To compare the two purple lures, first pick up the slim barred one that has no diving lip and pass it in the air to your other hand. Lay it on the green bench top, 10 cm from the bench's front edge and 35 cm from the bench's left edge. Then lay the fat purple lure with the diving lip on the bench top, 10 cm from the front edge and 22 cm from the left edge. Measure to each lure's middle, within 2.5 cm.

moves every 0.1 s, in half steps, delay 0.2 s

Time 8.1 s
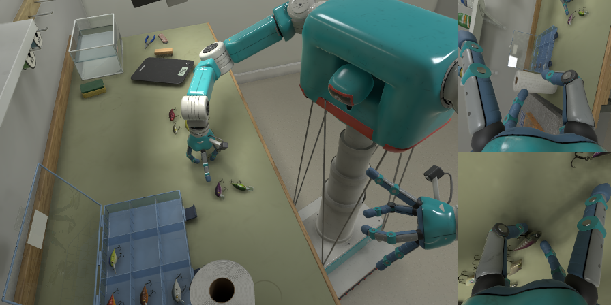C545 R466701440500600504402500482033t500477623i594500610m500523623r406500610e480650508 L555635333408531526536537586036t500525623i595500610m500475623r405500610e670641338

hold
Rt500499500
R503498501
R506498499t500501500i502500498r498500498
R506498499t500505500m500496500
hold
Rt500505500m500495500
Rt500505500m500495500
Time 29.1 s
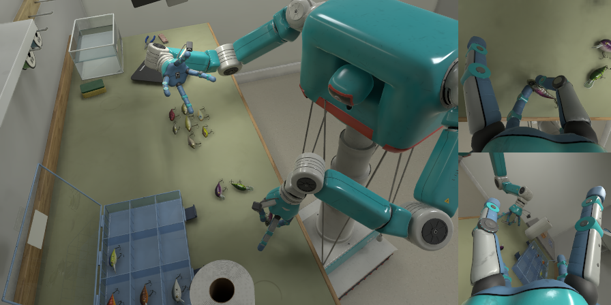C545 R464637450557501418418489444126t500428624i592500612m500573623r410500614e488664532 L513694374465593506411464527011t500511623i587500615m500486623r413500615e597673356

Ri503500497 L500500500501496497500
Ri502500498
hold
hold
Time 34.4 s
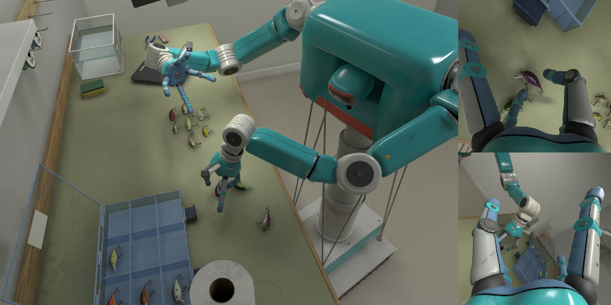C545 R464637450557501418418490444126t500428624i590500614m500573623r409500613e488664532 L480692405467594500406467495040t500527623i596500609m500473623r406500610e564652378

L501500502499500494500e489464490
Ri503500497 L499502498500500480500e478458515
Ri503500497 L496502495500500471500
Ri503500497 L495502494501500469500
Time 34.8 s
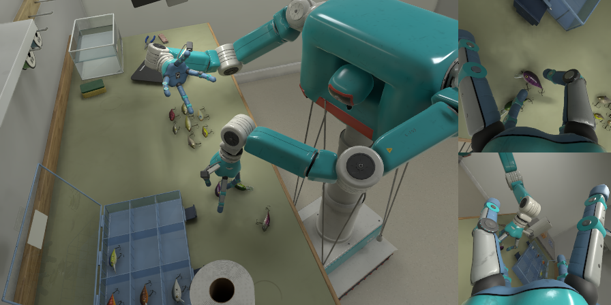C545 R464637450557501418418490444126t500428624i593500611m500573623r409500613e488665532 L480692405473596499404473495040t500527623i596500609m500473623r406500610e561644376

Ri502500498 L498504496501500473500
L502506499500500485500
L502508499
Ri502500498 L502508499
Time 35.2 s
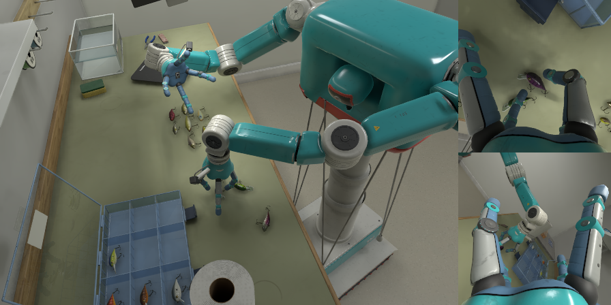C545 R464637450557501418418489444126t500428624i592500612m500573623r409500613e488665532 L480694404492600500400492495040t500527623i596500609m500473623r406500610e555637389

Ri502500498 L503508501
Ri502500498 L503510501
L501510502
L500508500
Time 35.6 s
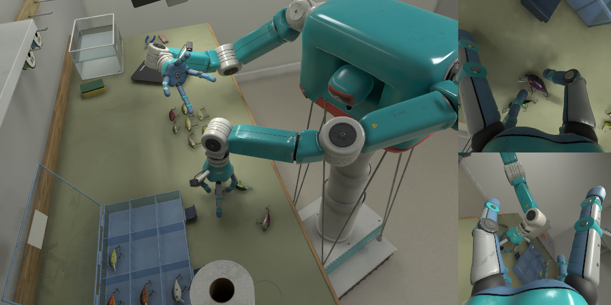C545 R464637450557501418418490444126t500428624i590500614m500573623r409500613e488665532 L480697404492600500400492495040t500527623i596500609m500473623r406500610e555638389

Ri504500497 L500508500
L503508501
L503508501
Ri503500497 L501496502
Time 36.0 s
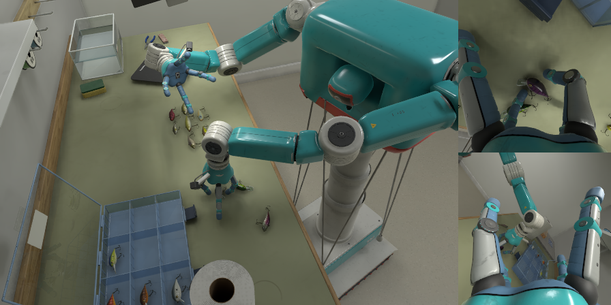C545 R464637450557501418418489444126t500428624i592500613m500573623r409500613e488665532 L480699404492600500400492495040t500527623i596500609m500474623r406500610e555639390

Ri503500497
Ri503500497
Ri502500498r497500497
hold
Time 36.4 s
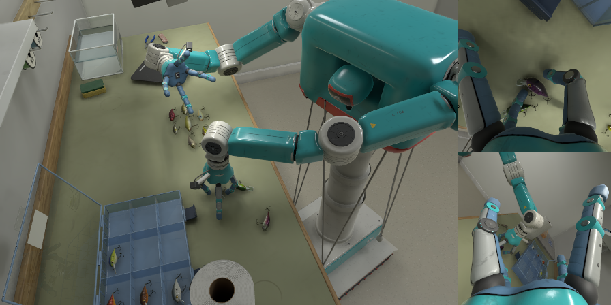C545 R464637450557501418418490444126t500428624i593500612m500573623r409500613e488665532 L480699404492600500400492495040t500527623i596500609m500474623r406500610e555638391

Rr498500498
Ri504500496r497500498 L502498499m500501500r498500498
Lt500496499i499500501m500507498r499500499
Lt500491497i495500504m500513495r501500501
Rr497500497 Lt500487495m500518492r504500503
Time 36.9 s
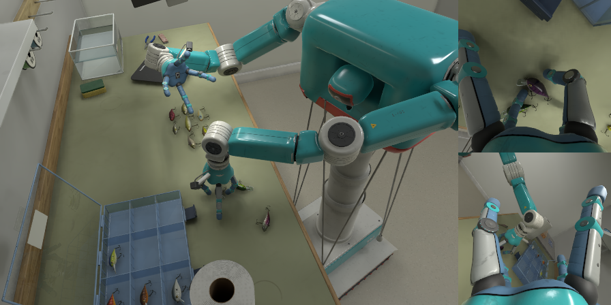C545 R464637450557501418418490444126t500428624i592500612m500573623r409500613e488665532 L480699404492600500400492495038t500526623i596500609m500475623r406500610e555639390

Rr497500497 Lt500492497i495500504m500510496r506500505
Rr497500497 Lt500502503i504500497m500496504r496500497
Rr498500498 Lt500503502i504500497m500495503r495500496
Lt500498499i499500500m500503499r497500497
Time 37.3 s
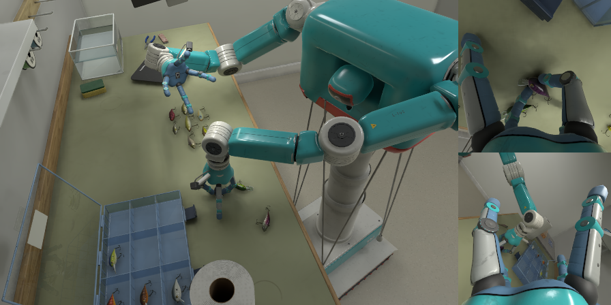C545 R464637450557501418418490444126t500428624i592500612m500573623r409500613e488665532 L480699404492600500400492495019t500518620i592500612m500485619r409500613e555639390

Lt500489495i496500504m500514493r502500502
Lt500502501i498500502m500496502
Rr496500497 Lt500503502i504500497m500496503r497500497
Lt500499500i501500499m500503500r499500499
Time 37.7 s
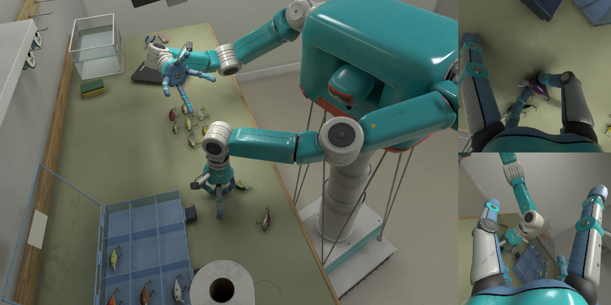C545 R464637450557501418418490444126t500428624i592500612m500573623r410500614e488665532 L480699404492600500400492495018t500517621i592500612m500486620r408500612e555639390

Lt500491496i498500501m500513494r502500501
Rr497500497 Lt500489495i495500504m500515492r505500504
Rr497500497 Li495500504r505500504
Rr497500497 Li495500504m500512494r505500504
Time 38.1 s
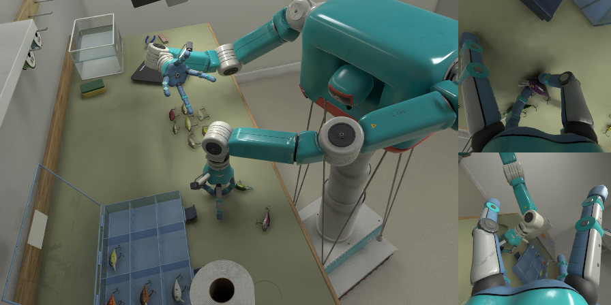C545 R464637450557501418418490444126t500428624i592500612m500573623r407500611e488665532 L480699404492600500400492495017t500517621i592500612m500486621r409500612e555639390

Rr498500498 Lt500491496i494500504r506500504
Li494500504r506500504
Li494500504r506500504
Rr498500498 L501496502i495500503r506500503
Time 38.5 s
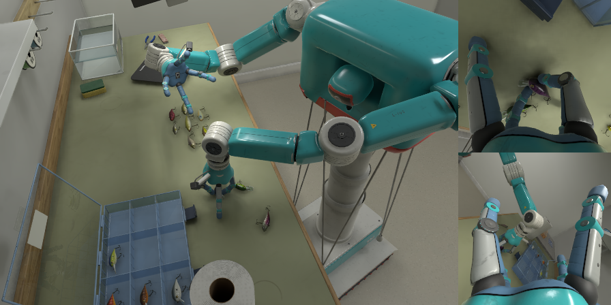C545 R464637450557501418418490444126t500428624i592500612m500573623r408500612e488665532 L480699404492600500400492495017t500516621i585500617m500486621r415500617e555639390

Rr498500498 L501492502
Rr498500498 L503484501
L502474499i498500501r503500502
L502468499i498500501r504500502
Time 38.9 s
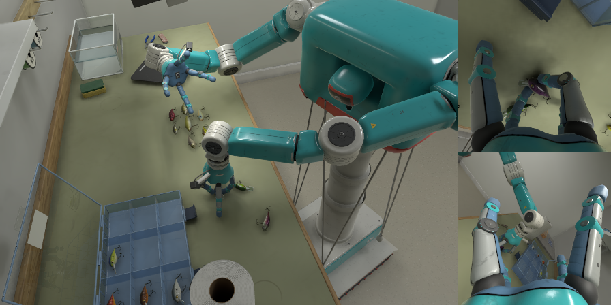C545 R464637450557501418418490444126t500428624i592500612m500573623r409500613e488665532 L480697404492600500400492495017t500516621i580500620m500486621r421500620e555638390

Rr496500497 L501468502
L502480504r501500500
L503492501i499500500r501500500
Rr497500497
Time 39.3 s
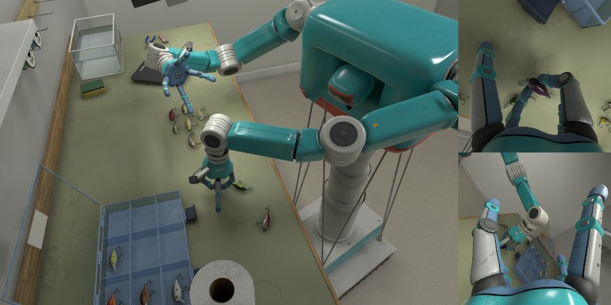C545 R464637450557501418418490444126t500428624i592500612m500573623r408500612e488665532 L480692404492600500400492495017t500516621i579500621m500486621r424500622e555636388

Rr497500497 Li498500501
Rr497500497 L504494498499502503500
Rr498500498 L510486489495502513500i497500501
L521478475494502520500
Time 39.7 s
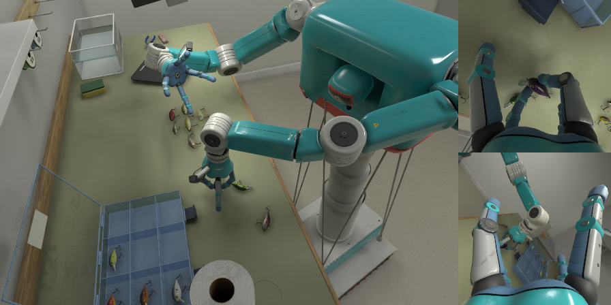C545 R464637450557501418418490444126t500428624i592500612m500573623r407500612e488665532 L480692404491600500401491495017t500516621i577500621m500486621r425500622e556636387

L537472456492504526500
Ri502500498r498500498 L549470444492506526500
Rr498500498 L560472435493506523500
Ri504500496r498500498 L565476426493506519500
